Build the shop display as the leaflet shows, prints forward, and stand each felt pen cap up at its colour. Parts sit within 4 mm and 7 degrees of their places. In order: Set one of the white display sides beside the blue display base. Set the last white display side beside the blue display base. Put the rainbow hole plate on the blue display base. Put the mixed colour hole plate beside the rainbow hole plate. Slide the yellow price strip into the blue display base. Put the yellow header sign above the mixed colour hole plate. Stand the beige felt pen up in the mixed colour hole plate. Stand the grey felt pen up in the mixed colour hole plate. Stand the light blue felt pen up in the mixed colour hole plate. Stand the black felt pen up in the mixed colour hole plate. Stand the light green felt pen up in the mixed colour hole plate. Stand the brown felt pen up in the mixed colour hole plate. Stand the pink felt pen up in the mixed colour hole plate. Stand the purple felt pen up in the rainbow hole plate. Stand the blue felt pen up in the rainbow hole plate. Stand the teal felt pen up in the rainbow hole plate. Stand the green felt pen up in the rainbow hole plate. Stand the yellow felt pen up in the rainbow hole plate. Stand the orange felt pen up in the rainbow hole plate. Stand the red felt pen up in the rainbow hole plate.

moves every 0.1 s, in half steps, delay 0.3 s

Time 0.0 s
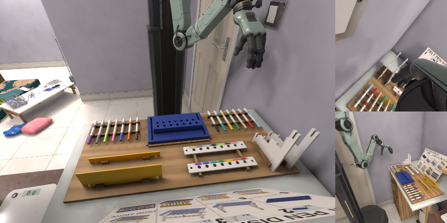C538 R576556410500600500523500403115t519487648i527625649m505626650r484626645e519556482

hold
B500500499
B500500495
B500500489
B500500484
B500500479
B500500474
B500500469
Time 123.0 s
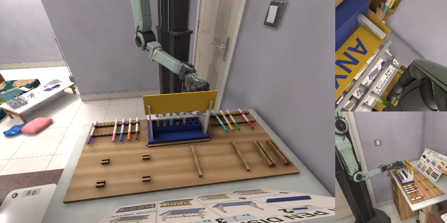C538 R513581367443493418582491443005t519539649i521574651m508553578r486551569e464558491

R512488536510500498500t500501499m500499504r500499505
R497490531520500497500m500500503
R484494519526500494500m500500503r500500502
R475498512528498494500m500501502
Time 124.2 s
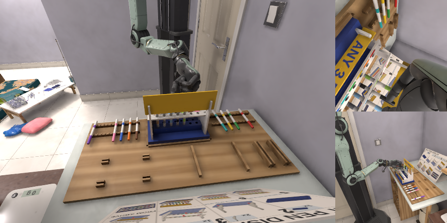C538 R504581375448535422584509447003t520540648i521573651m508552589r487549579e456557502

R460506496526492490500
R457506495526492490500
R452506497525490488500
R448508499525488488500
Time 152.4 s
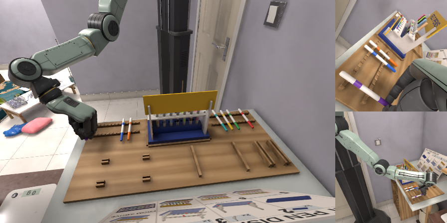C538 R422604350492598480600508499000t519543649i522568651m508552582r487549573e434534434

R541484506485520523500
R543482507483522524500m500500499r500501498
R542480510481522522500
R541480512481522522500
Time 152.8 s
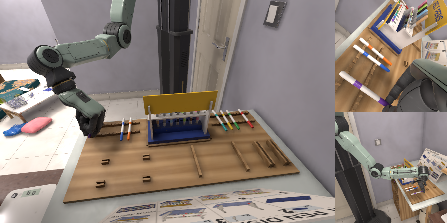C538 R430600350472592473595524482000t519543648i522567650m508553578r487549571e445545447

R540480515481522522500
R539478517478522521500
R538476520476520522500
R539474524474520521500
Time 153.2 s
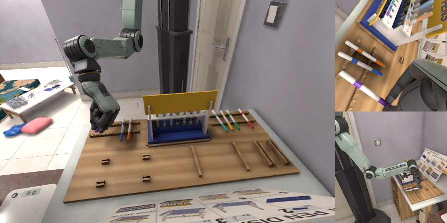C538 R437595351454583467587534464000t519543648i522567650m508553578r487550569e455552461

R540472525473518519500
R541470529473516519500
R544470530471514520500
R548468531469510518500
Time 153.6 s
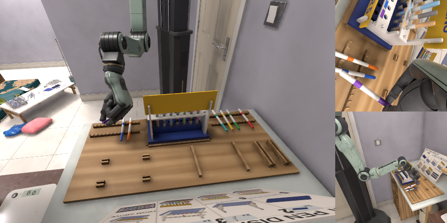C538 R444589356437568462574538444000t519543648i522567650m508553578r487550569e461556476

R554468529469508518500
R558470527466506517500
R557470525466504517500
R556472523468502517500
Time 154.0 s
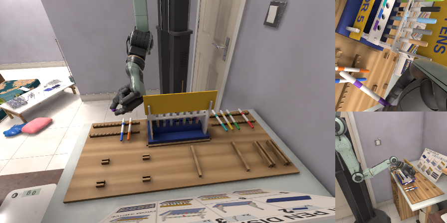C538 R454581362425549456563533429000t519543648i522567650m508553578r487550569e462558490

R555476520467500515500
R552480519465498515500t502507498
R552482519466498517500
R550484517468498517500
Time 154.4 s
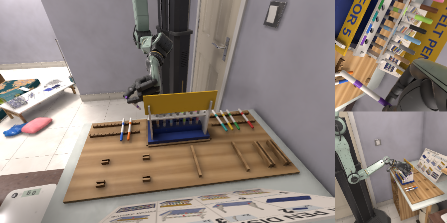C538 R466573368419527448557521421000t519543648i522567650m508553578r487550569e460558498

R547486516467500515500
R543492518467500515500
R542498516467498515500
R533512513475496512500
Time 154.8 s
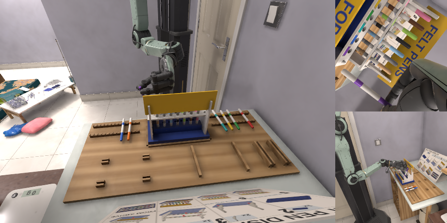C538 R478568372418504443557506418000t520543648i522567650m508553578r487550569e458558499

R523526508483498506500
R510522503493500503500
hold
R498502501
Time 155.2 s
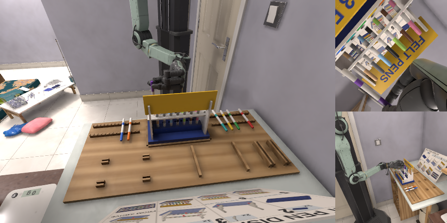C538 R486568375420485443559493419000t520543648i522567650m508553578r487550569e460558496

hold
hold
hold
R500500500501500502500
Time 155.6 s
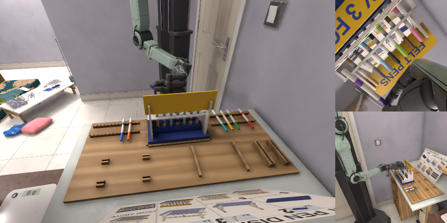C538 R487570375420483443559492419000t520543648i522567650m508553578r487550569e460558496

R501502502500500504500
R501506502
R500510500
R500512500
R500512500
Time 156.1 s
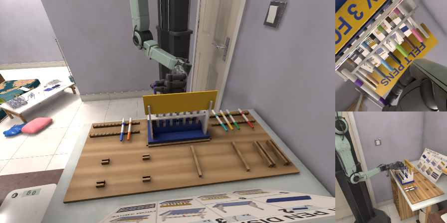C538 R487570375420481443559493419000t520543648i522567650m508553578r487550569e460558496

R502510499
R500508500
R500504500
hold
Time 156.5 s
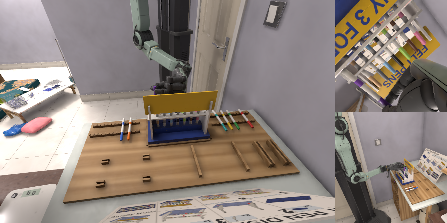C538 R487573375420481443559493419000t520543648i522567650m508553578r487550569e460558495

hold
R500528500
R500554500
R500556500
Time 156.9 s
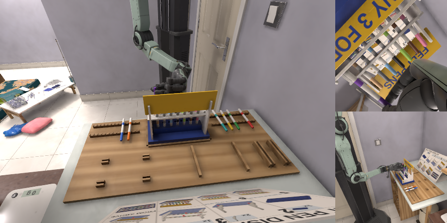C538 R487573375420481443559493419000t520543648i522567650m508553578r487550569e461558495

R500548500t501505499i501495499
R500534500t500502500i500498500
R498522501t500499500i500500499
R498512501i500501500
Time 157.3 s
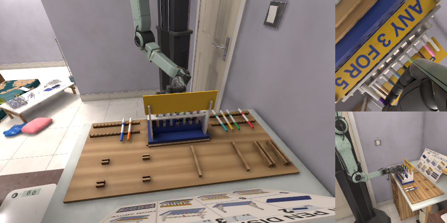C538 R487585375420481443559493420000t520543648i522568651m508553578r487550569e463558492

R500504500t500499500
Ri500501500
Rt500498500i499502500
hold
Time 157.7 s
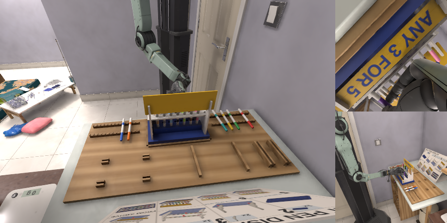C538 R487588375420481443559493419001t519541649i522569651m508553578r487550569e464558491

Ri500502500m500500501r500500501
Ri500502500m500500502r500499505
Rt500501500m500497505r500499507
R512494508502502499500m500499508r500499507
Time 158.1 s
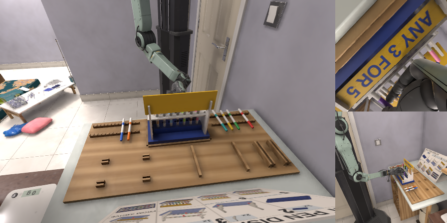C538 R487588375420481443559493419003t519539649i521571651m508553578r487550569e464558491

R527486520504502499500r500499506
R527480520514504497500m499501505
R515480511525506493500
R505480502531504490500m500500503r500500501
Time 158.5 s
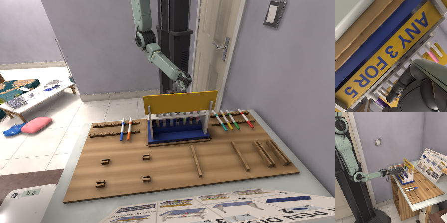C538 R490586377419483443558494419003t519540649i521572651m508552586r487549577e464558491

R499480498534502489500i500500499
R494478496536502488500
R492476495535500486500
R487476494535500486500
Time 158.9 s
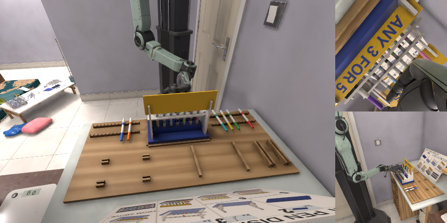C538 R492583379417500444556509417003t519540649i521572651m508552589r487548579e462558494

R485476493535500486500
R485476493534498487500
R485478493534498489500
R482480492536498488500
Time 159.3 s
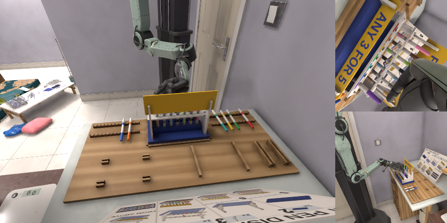C538 R489579378418523447558526422003t519540649i521572650m508552590r487548579e461558494

R481480490535496486500
R479480491535494485500
R477478492535494485500
R475480490535494485500
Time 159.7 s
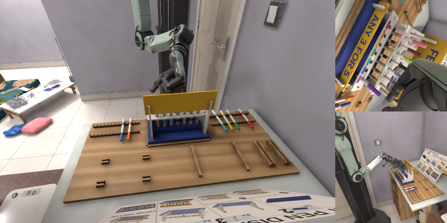C538 R485575376423544454563540433003t519540649i521572650m508552590r487548579e465558489

R472480489533494485500
R470484490533492485500
R470486488532490483500
R465492488531488482500
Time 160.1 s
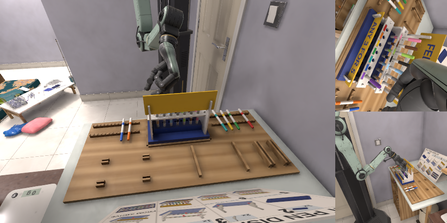C538 R480571375431563463571547448003t519540649i521572650m508552590r487548579e468557478

R462498485530486482500
R459506483529486480500
R458512480526484477500
R455522477520484475500
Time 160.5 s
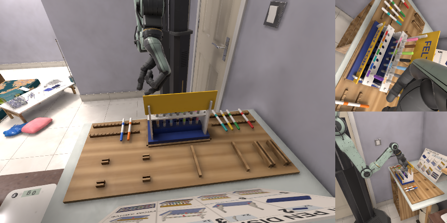C538 R474570372444578473582547468003t519540649i521572650m508552590r487548579e467554465

R451532474517484472500
R452546469512484470500
R452558465507484467500
R457564465505484468500
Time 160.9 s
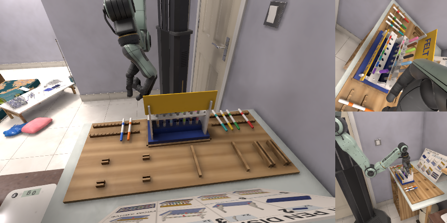C538 R465576367463591481593535486003t519540649i521572650m508552590r487548579e460550454

R462560468502486471500
R465558471501490474500
R468556474500492478500
R472554477499492481500
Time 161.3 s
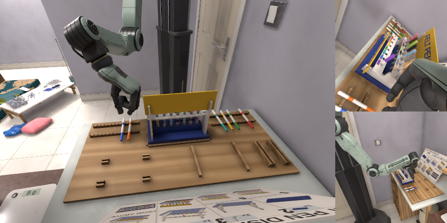C538 R456589360488598483599512499003t519540649i521572650m508552590r487548579e451546447

R479552484499494485500
R486550492498496490500
R495534498
R498514501
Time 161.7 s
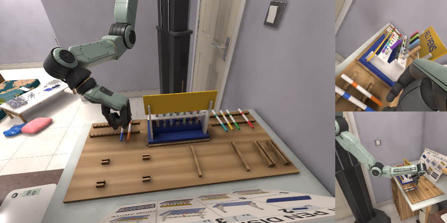C538 R451601355504599484600497505003t519540649i521572650m508552590r487548579e444541439

hold
R501500502500500500500
hold
hold
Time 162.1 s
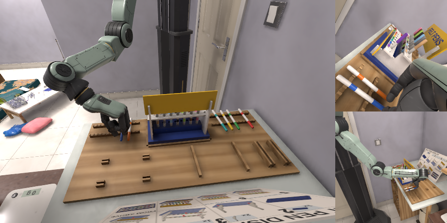C538 R450606355506598483600495506003t519540649i521572650m508552590r487548579e443540438

R499502498
R500506500500498500500
R500512500500496500500
R500518500
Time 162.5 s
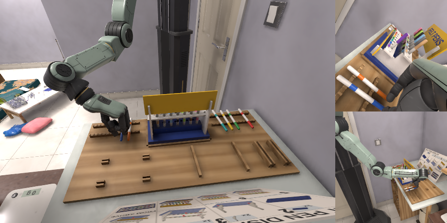C538 R450606355506598483600495506003t519540649i521572650m508552590r487548579e443539438

R500522500
R501522502
R501514502
R500506500
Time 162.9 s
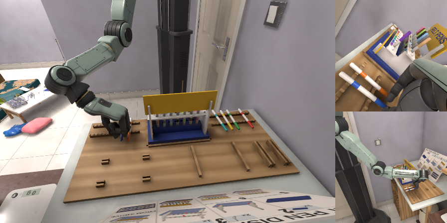C538 R450610355507598484600495508003t519540649i521572650m508552590r487548579e443538437

R500504500
hold
hold
Rt500502500
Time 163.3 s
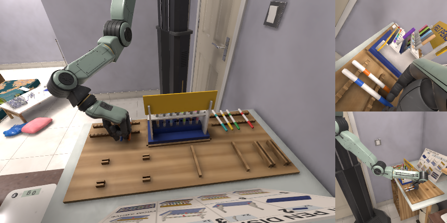C538 R451612355506598484600495508003t519540649i521572650m508552590r487548579e443538436

Rt500505500i500497501
hold
Rt500505500i500495500
Rt501500500i500495500
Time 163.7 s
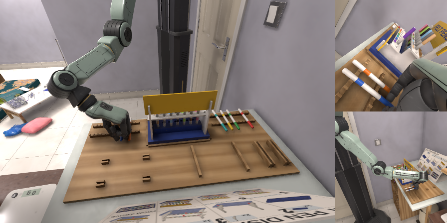C538 R451612355506598484600495508001t519542649i521572650m508552590r487548579e443538436

Rt501504498i501494498m500500499r500500499
Rt501507497i502492497m500500496r500500497
Ri501494497r500500496
R500494500t500509498i501493498m500500496
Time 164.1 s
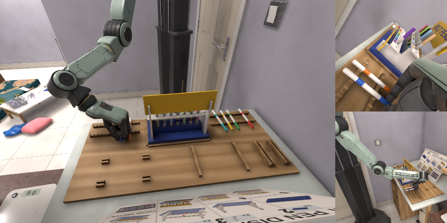C538 R451612355506598484600495508000t519543649i521569651m508552589r487548579e443538436

R500474500m500500496r500500497
R503456501499504503500i501492498m500500496r500500497
R505452502494510507500
R510452503489512511500t501507498m500500496r500500497
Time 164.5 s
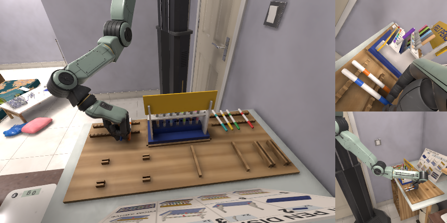C538 R451610354506598483600495508000t519545649i522569651m508552584r487548575e443539437

R513454506488516513500
R514458509486520514500r500501497
R518460513484522515500m500501498
R519458516481522518500
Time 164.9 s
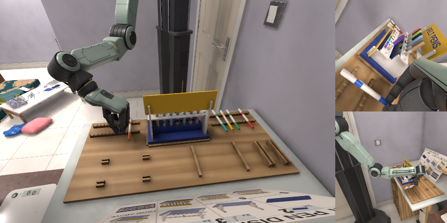C538 R452598355495597475600504496000t519544649i521569651m508552579r487548571e447545446

R520456518479524519500r499502499
R522458519479524519500
R525458520479522519500
R528460522477522517500
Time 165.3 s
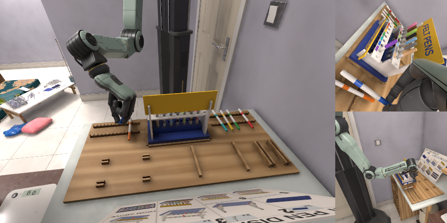C538 R455590358480592465597514480000t519544649i521569651m508553578r487550570e454552460

R530462523477522517500
R533466524475520518500
R535468523473518519500
R536470522473518519500
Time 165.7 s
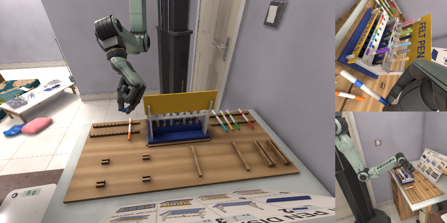C538 R460580362461581456589521461000t519544649i521569651m508554578r486551569e460556475

R540472521474518516500
R542478520472516517500
R544480520471514520500
R546482519471512520500
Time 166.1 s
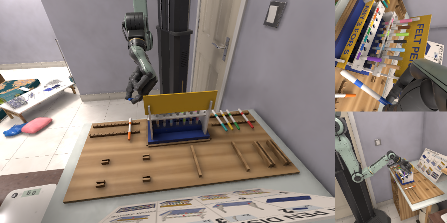C538 R468573366444565448579523444000t519544649i521569651m508554578r486551569e462558488

R545486517472510517500
R540490515472508515500
R537492514472506515500
R535492514470506516500
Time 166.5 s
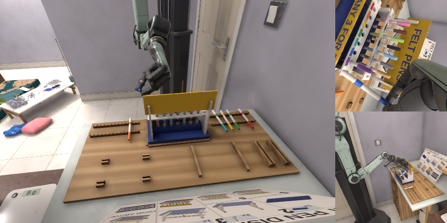C538 R477568370431545443570520431000t519544649i521569651m508554578r486551569e460558497

R533494513470506516500
R530498512470506516500
R528500511470506518500
R526502507469506518500
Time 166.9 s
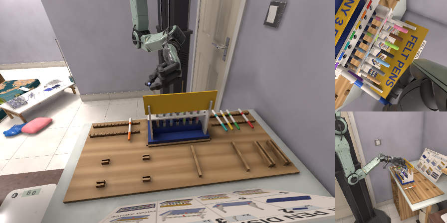C538 R485565373425523439565511425000t519544649i521569651m508554578r486551569e458558499

R523506504468506517500
R520512503470506516500
R518518502473506514500
R513528501483504511500
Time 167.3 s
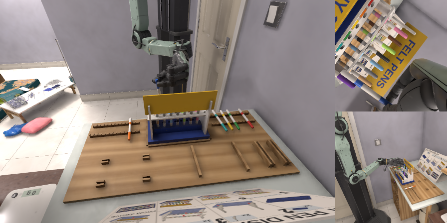C538 R491565375420496440560499420000t519544649i521569651m508554578r486551569e459558497

R507528502490500506500
R503518501
hold
hold
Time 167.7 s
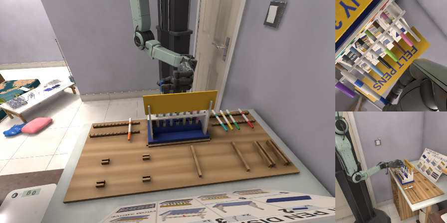C538 R493569376420484443559493419000t519544649i521569651m508554578r486551569e462558493

hold
hold
R498502501t502508498
R498504501497500499500
R498508501
